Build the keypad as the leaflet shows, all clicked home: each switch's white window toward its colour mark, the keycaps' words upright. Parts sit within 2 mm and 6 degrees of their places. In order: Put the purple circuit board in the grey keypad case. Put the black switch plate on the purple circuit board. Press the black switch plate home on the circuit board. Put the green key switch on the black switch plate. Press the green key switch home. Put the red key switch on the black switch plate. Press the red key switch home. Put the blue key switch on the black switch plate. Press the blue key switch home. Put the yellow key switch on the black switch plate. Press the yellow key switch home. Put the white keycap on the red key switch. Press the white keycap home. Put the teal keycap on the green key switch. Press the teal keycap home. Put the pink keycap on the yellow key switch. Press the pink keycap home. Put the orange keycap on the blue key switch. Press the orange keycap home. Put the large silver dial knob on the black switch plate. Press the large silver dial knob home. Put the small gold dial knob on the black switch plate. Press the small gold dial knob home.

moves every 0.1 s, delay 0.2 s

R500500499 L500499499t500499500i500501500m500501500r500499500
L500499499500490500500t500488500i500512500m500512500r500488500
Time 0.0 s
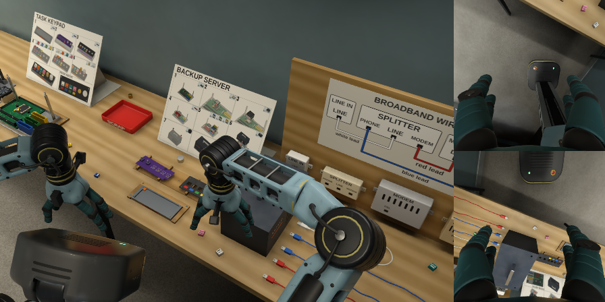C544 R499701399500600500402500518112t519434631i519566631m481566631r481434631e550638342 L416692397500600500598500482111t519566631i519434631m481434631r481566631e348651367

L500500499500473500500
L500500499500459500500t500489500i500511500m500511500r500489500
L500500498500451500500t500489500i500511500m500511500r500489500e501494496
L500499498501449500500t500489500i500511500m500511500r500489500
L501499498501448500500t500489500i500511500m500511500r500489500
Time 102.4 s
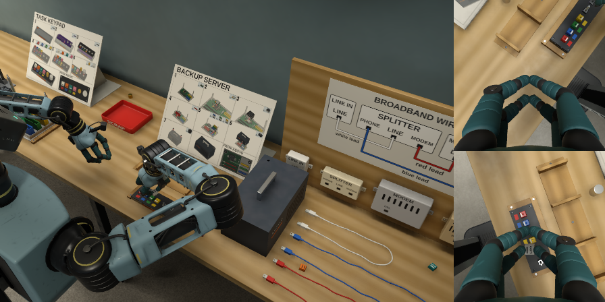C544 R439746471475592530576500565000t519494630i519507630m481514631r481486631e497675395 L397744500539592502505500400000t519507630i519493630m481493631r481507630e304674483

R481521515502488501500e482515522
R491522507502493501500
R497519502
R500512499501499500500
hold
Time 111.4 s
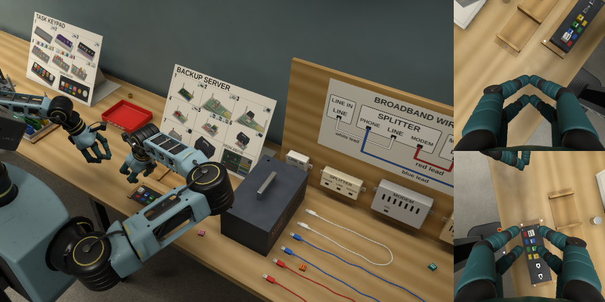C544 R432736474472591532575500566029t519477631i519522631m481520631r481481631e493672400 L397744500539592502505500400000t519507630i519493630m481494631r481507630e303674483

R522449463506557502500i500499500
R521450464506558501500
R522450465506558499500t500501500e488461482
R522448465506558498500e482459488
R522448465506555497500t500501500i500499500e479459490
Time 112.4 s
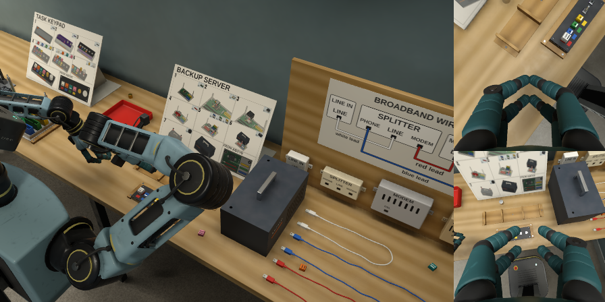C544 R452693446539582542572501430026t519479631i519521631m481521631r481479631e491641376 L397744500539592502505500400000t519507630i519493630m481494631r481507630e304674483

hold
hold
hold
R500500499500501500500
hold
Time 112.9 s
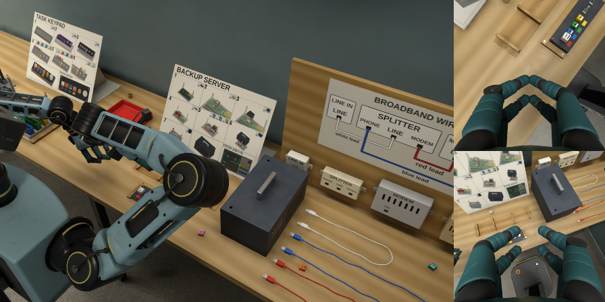C544 R455687441547581535560500420026t519479631i519521631m481521631r481479631e488637373 L397744500539592502505500400000t519507630i519493630m481494631r481507630e304674483

hold
hold
B502494500
B507483500
B512470500
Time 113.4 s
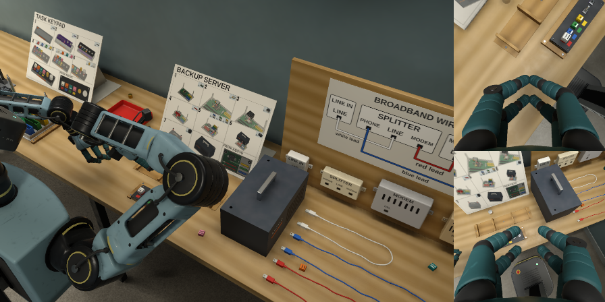C544 R455687441547581535560500420026t519479631i519521631m481521631r481479631e488637374 L397744500539592502505500400000t519507630i519493630m481494631r481507630e304674483

B516459500
B519450500
B522443500
B524439500
B524438500
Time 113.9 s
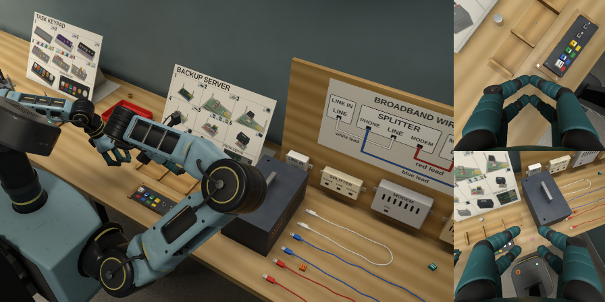C544 R473687438547581535560500420026t519479631i519521631m481521631r481479631e506638370 L415744496539592502505500400000t519507630i519493630m481494631r481507630e321674480

B524439500
B522443500
B520449500
B516458500
B512469500
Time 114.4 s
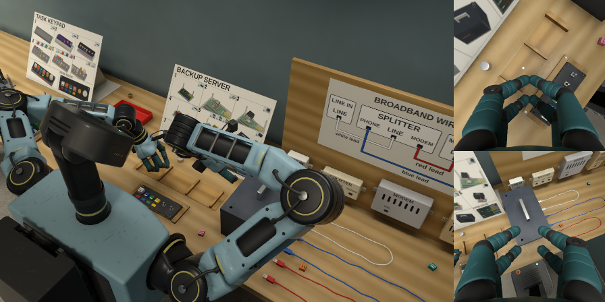C544 R509687431547581535560500420026t519479631i519521631m481521631r481479631e538637363 L451744489539592502505500400000t519507630i519493630m481494631r481507630e354674473

B508481500
hold
hold
hold
R499499499
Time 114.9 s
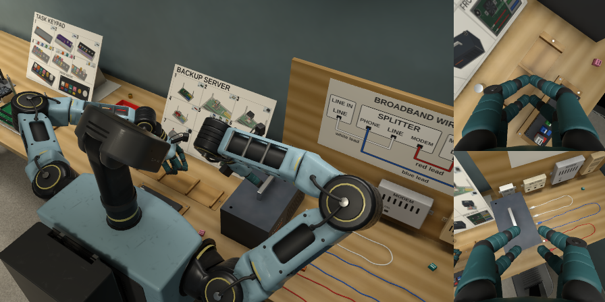C544 R521687428547581535560500420026t519479631i519521631m481521631r481479631e553637361 L463744486539592502505500400000t519507630i519493630m481494631r481507630e368674469

hold
hold
hold
hold
R513505499
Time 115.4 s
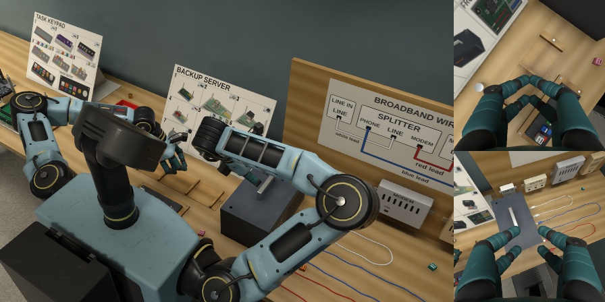C544 R520687428547581535560500420026t519479631i519521631m481521631r481479631e553637361 L462744487539592502505500400000t519507630i519493630m481494631r481507630e368674470

R529512500
R548521501
R560526501
R567529501
R570530501e522537466
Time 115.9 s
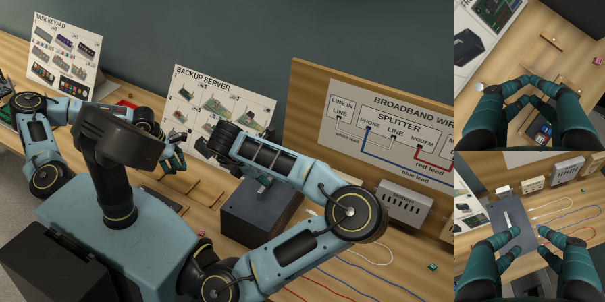C544 R530691429547581535560500420026t519479631i519521631m481521631r481479631e557642357 L462744487539592502505500400000t519507630i519493630m481494631r481507630e368674470

R571531501e517535467
R572531501
R572532501
R573531501
R573531501
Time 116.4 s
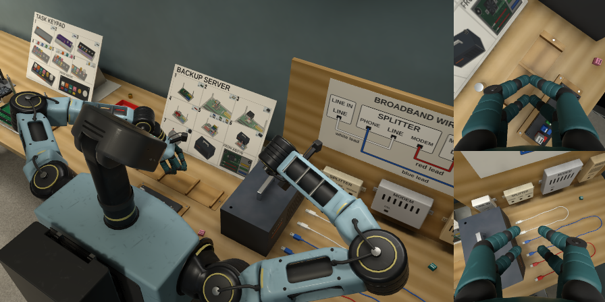C544 R559704431546581535560500420026t519479631i519521631m481521631r481479631e566656344 L462744487539592502505500400000t519507630i519493630m481494631r481507630e368674470

R573531500
R572532497
R571533493 Lm500504498
R569534487
R568535482
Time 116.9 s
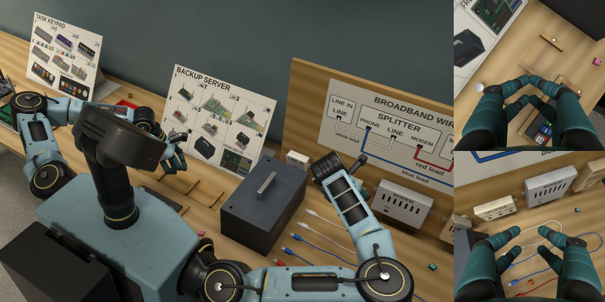C544 R588717432546582535560500420026t519479631i519521631m481521631r481479631e569668336 L462744487539592502505500400000t519507630i519493630m481494631r481507630e368674470

R567536477
R566536475
R566536474
R565535474
R565535474
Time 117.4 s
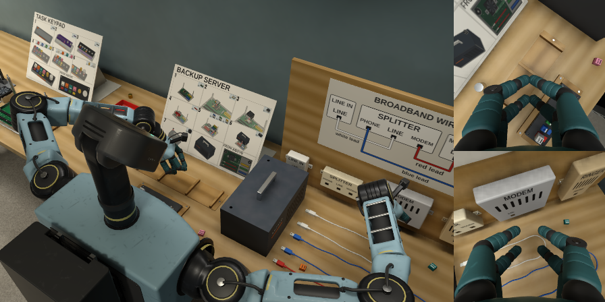C544 R616732424546582535560500420026t519479631i519521631m481521631r481479631e569674333 L462744487539592502505500400000t519507630i519493630m481494630r481507630e368674470

R563534475
R558532477
R551529480
R541527483
R531526487
